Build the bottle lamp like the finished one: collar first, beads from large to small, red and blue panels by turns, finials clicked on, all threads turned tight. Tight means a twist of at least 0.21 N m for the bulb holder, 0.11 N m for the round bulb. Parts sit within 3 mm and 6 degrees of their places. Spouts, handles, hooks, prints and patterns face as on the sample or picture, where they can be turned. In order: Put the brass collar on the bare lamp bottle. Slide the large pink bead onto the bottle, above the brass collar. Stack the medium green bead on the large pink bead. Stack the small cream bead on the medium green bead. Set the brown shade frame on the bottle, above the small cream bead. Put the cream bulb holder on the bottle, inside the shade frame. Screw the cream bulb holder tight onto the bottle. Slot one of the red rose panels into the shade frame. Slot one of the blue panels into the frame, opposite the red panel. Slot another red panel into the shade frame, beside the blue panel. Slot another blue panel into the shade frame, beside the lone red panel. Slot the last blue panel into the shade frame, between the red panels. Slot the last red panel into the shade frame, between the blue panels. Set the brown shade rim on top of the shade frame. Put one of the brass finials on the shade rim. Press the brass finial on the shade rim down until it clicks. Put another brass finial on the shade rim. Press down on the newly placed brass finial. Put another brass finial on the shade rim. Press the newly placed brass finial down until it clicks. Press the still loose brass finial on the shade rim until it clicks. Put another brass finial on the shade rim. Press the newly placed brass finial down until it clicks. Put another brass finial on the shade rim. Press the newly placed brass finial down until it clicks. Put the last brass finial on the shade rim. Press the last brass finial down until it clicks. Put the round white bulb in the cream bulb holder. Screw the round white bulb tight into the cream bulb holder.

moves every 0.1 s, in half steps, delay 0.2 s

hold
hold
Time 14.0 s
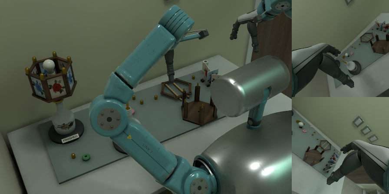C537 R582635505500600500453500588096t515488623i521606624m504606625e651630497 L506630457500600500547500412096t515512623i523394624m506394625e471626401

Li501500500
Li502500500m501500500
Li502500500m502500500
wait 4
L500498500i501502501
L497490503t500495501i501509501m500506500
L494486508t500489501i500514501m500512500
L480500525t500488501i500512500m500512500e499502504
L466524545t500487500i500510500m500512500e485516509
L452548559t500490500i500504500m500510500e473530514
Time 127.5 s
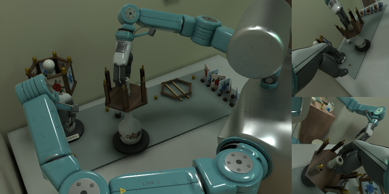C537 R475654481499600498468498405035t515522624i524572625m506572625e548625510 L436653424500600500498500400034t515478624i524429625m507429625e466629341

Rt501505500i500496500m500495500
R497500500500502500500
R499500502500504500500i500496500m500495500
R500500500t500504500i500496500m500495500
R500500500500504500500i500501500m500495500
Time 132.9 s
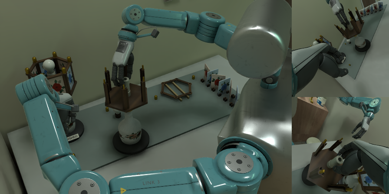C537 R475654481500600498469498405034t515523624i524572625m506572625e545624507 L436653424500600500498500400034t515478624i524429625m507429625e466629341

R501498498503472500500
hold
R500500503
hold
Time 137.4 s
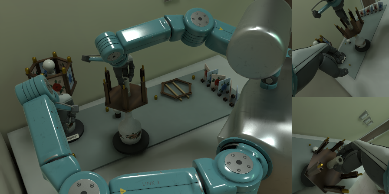C537 R475655480501600502521498598028t514526624i525570626m506569625e537605485 L436653424500600500498500400034t515478624i524429625m507429625e466629341

R504502501498392499500t501498500
R502502501498390499500
R503502500500390500500
R502500501500390500500
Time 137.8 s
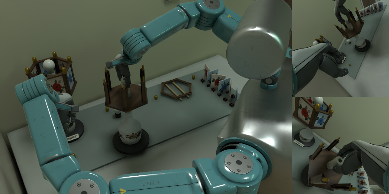C537 R475654480500600501447499585035t515522624i524572625m507572625e550602503 L436653424500600500498500400034t515478624i524429625m507429625e466629341

R502500501498392499500e557534567
R500502503498396499500
R500502503497398500500
R499502504498402499500
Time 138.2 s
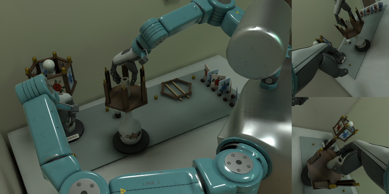C537 R476654480499600501402499522035t515522624i524572625m507572625e562609517 L436653424500600500498500400034t515478624i524429625m507429625e466628341

R496500505498404499500
R497500503500402500500e477536494
R499502502500398500500
R497500500500396500500
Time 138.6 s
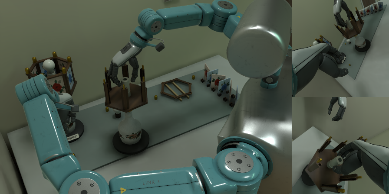C537 R476654481500600499412499453035t515522624i524572625m507572625e561619520 L436653424500600500498500400034t515478624i524429625m507429625e466629341

R496502499500394500500
R497502497500400500500
R498500499500416500500
R500500500502440501500
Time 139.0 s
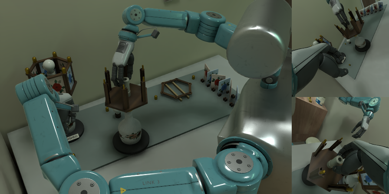C537 R475654481500600498475498403035t515522624i524572625m507572625e546623508 L436653424500600500498500400034t515478624i524429625m507429625e466629341

R500500500503470500500
R500500500503492500500
hold
hold
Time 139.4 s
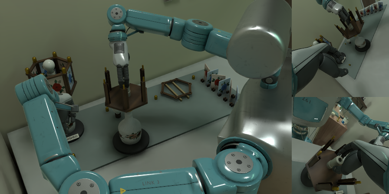C537 R475654480500600498502498400035t515522624i524572625m507572625e538622496 L436653424500600500498500400034t515478624i524429625m507429625e466629341

Rt500501500i500499500m500498500
R500500500500502500500t500505500i500496500m500495500
R502500501500504500500m500495500
Rt500504500i500496500m500495500
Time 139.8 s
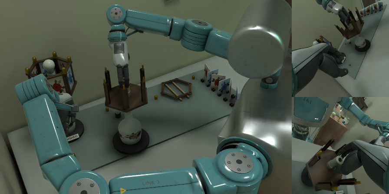C537 R475654481500600498502498400032t515523624i524571625m507570625e538622497 L436653424500600500498500400034t515478624i524429625m507429625e466629341

R500500500500504500500t500504500i500496500m500494500
R499500502500510500500i500496500m500500499
R500500503500530500500t500499500i500501500m500498499e527500546
R500502503500552500500t500505498i499498499m499495498
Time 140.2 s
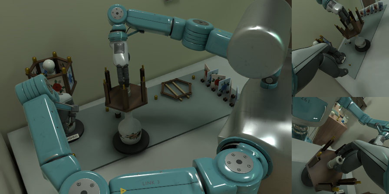C537 R475654480500600499495499400024t515527624i524567625m507567626e539622499 L436653423500600500498500400034t515478624i524429625m507429625e466629341

R502500501500578500500t501511497i499495499m499492498
R502500501500598500500t501515496i499492498m499491497e585490582
R504500501500606500500
R503500500499606502500m500492497
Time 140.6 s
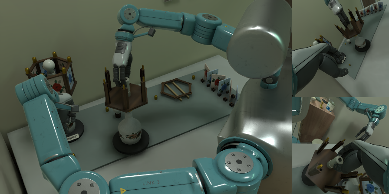C537 R475654481500600500448500414022t516529624i524567625m506565625e553622515 L436653424500600500498500400034t515478624i524429625m507429625e466629341

R503500500499602502500
R503500500499598502500
R501500498500598500500
R501500498500600500500e491438470
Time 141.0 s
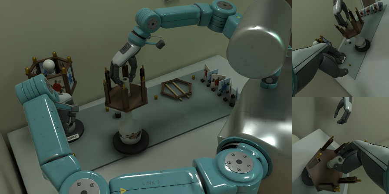C537 R476654480499600500404499472022t515529624i524566625m506565625e563613520 L436653424500600500498500400034t515478624i524429625m507429625e466629341

R500500497502602501500
R500500497502606501500
R500500497500610500500
R498500499500610500500e436474420
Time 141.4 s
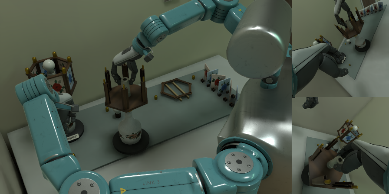C537 R476654480499600501410499543022t515529624i524566625m506565625e559602512 L436653424500600500498500400034t515478624i524429625m507429625e466629341

R497500497502610501500
R497500497502610501500e434498407
R496500499500610500500
R496498499500610500500e434544416
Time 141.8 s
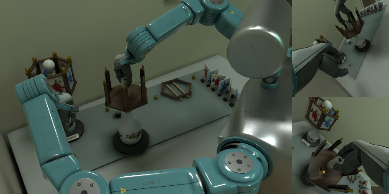C537 R476655480500600501477499597022t515528624i524566625m506565625e545599495 L436653424500600500498500400034t515478624i524429625m507429625e466629341

R497500500501602498500
R498502499501582498500e460532419
R498500499500556500500e480508432
R498500499500526503500
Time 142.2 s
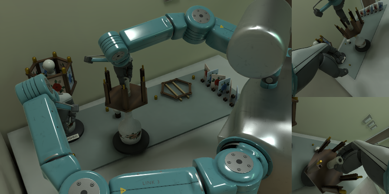C537 R475655480501600501538498593022t514528624i524565625m506565625e534607478 L436653424500600500498500400034t515478624i524429625m507429625e466629341

Rt503512497i499496499
R500500500500500500500t503513496i499495499
Rt503509498i499497499m500494498
hold
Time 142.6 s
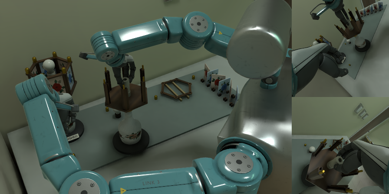C537 R475655479500600501548499588022t515528624i524566625m506565625e533607474 L437653424500600500498500400034t515478624i524429625m507429625e466629341

Rt501507498m500495498
Rt500503499i500499500m500498499
R497500500500498500500t499500500i501500500m500501500
R497500500500496500500t500499500i500501500m500501500
R500500500500492500500t500498500i500502500m500502500
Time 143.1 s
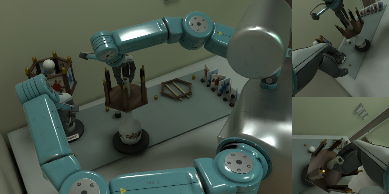C537 R475655479501600501547498588024t514527624i524567625m506566625e533607474 L436653424500600500498500400034t515478624i524429625m507429625e466629341

R500500500500474500500t500498500i500503500m500502500e509498536
R502502501500450500500t500496500i500504500m500504500e517502565
R502500501500424500500i500502500m500503500
R502500501500404500500m500503500e550466582
